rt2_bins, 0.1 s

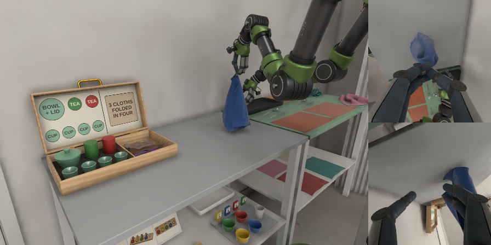R 642 -165 964, 0 67 -74, -97 18 17, 53, tips 0 -36 146, 12 34 147, -12 34 146. L 551 -11 1154, 18 -11 -98, 96 -20 20, 0, tips 0 1 144, 12 -5 147, -12 -2 146. Base. Camera -183 898 1290, 74 -58 -32, -62 -78 -1

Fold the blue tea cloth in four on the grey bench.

0 126 134 127 128 127 129 148 128 128 128 128 128 128 128 128 128 128 128 128 128 128 128 255 128 128 128 128 128 128 128 128 128 128 128 128
